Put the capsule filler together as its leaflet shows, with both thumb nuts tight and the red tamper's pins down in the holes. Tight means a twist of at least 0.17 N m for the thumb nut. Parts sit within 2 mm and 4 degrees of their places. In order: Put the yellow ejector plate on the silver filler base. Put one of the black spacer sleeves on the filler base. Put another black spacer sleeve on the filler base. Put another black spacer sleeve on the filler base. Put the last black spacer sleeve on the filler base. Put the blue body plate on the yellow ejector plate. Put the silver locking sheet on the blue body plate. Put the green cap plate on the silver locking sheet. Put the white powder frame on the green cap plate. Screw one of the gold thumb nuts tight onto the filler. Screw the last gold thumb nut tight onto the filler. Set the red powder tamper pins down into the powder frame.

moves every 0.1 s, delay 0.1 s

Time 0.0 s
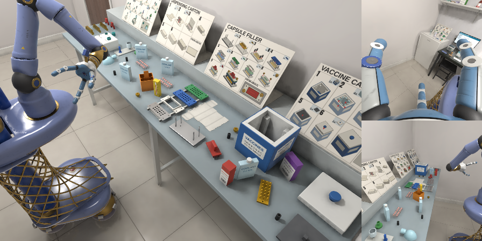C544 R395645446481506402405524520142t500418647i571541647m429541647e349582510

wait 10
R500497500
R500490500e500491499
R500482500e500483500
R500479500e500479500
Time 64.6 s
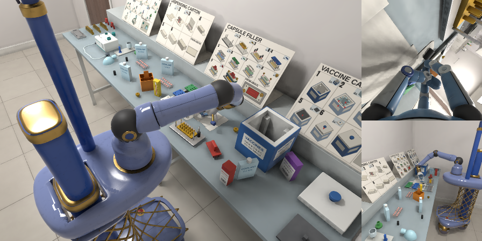C544 R517723494424560526444420520026t500528603i502513649m488518647e536632422

R500501500
hold
R500500500
hold
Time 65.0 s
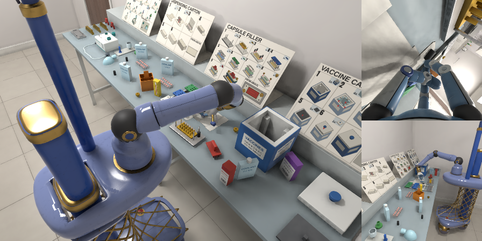C544 R517723494424560526444420520026t500528603i502513649m488518647e536633422

Ri515496501m489495500
hold
Ri513498500m491496500
Ri510503499
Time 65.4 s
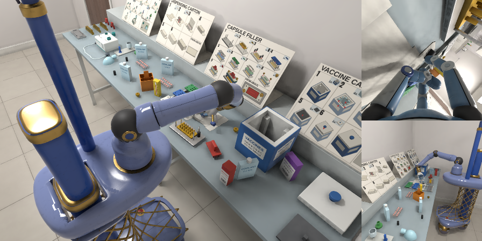C544 R517723494424560526444420520031t500528603i515509649m478513647e536633422

Ri509505499
Ri506503498
hold
hold
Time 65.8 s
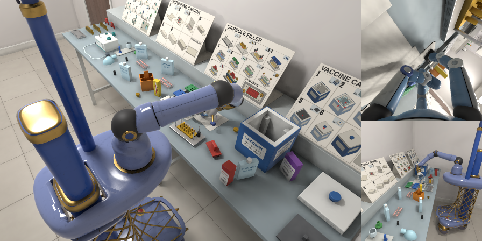C544 R517723494424560526444420520037t500528603i522513647m477513647e536633422

hold
hold
R500489500500499498500
R500479500499497497500
R499481501498493493500
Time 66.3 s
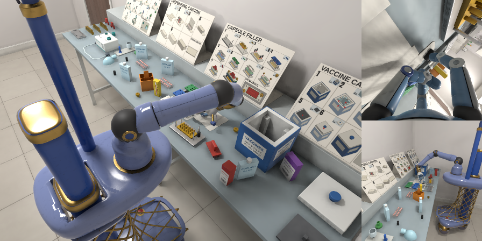C544 R517720494425561525442421519038t500528603i522513647m477513647e535628422

R499488502497490489500
R499491502496488487500
R498492501497488486500
R498493501498488486500
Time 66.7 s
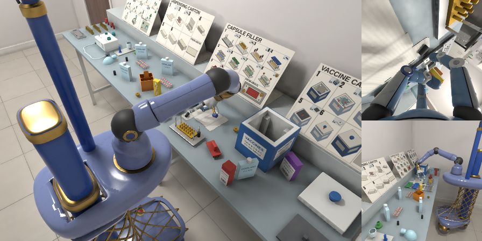C544 R517715494434574511427433512037t500528603i522513647m477513647e529618428

R498494501498488486500
R498494501499488486500
R498494501500488486500
R497494501500488486500
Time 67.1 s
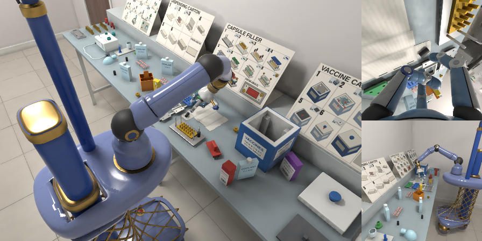C544 R517713494450587500414450498038t500528603i522513647m477513647e523609433

R497495501501487485500
R497495500502487486500
R496495500502488486500
R496496500503488486500
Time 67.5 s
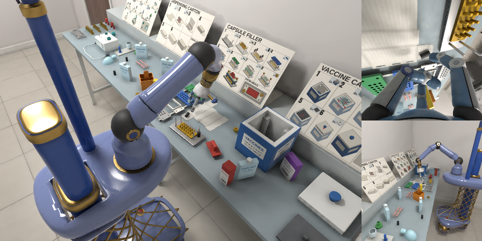C544 R516712494470595494407469480037t500528603i522513647m477513647e515600436

R495497500503488486500
R495497500504488487500
R495497500505488487500
R495498499506488487500
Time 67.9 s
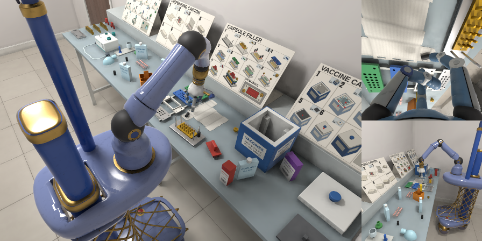C544 R515711494491600497408490461038t500528603i522513647m477513647e506592437

R495498499506488487500
R495498499507488487500
R495499499507488487500
R495500499508488488500
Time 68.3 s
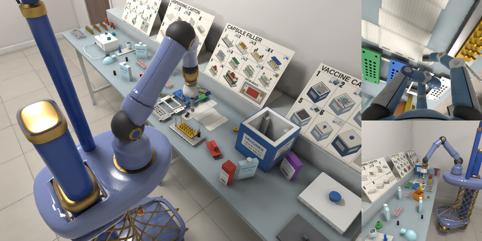C544 R513710494510599507417512445038t500528603i523513647m477513647e496584437

R495500500508488489500
R495499499507490491500
R496500499506492493500e462492514
R496502499506493494500
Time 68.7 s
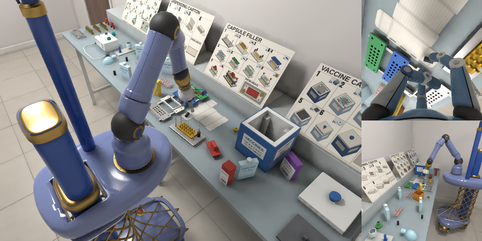C544 R511711493522595521431530435038t500528603i523513647m477513647e482580441

R494503499506493495500
R493501499506493495500e431513531
R496498501506493494500e443516523
R498501501507492493500
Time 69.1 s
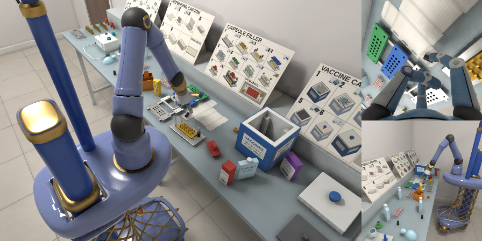C544 R509711493526591532441541431038t500528603i523513647m477513647e456584453

R497504500509491493500
R497507499510490492500
R499511499509491493500
R500512500506494495500
